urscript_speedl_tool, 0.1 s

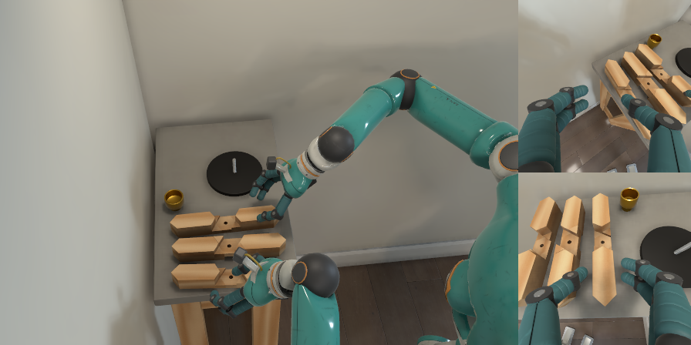R 7 982 729, -65 76 -8, -12 1 99, 47, tips 0 -33 145, 12 31 146, -12 31 146. L -52 913 493, -60 73 33, 47 -1 88, 47, tips 0 33 146, 12 -31 147, -12 -31 147. Base. Camera 1047, 0 77 64, 100 0 0

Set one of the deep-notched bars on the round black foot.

speedl(in_tool([-0.032, -0.018, 0.097, 0.00, 0.00, 0.00]), a=5) # right
rq_move(160) # right
set_thumb([0.000, 0.000, 0.000]) # right
set_index([0.000, 0.000, 0.000]) # right
set_middle([0.000, 0.000, 0.000]) # right
speedl(in_tool([0.000, 0.000, 0.000, 0.00, 0.00, 0.00]), a=5) # left
rq_move(160) # left
set_thumb([0.000, 0.000, 0.000]) # left
set_index([0.000, 0.000, 0.000]) # left
set_middle([0.000, 0.000, 0.000]) # left
set_base([0.000, 0.000, 0.00])
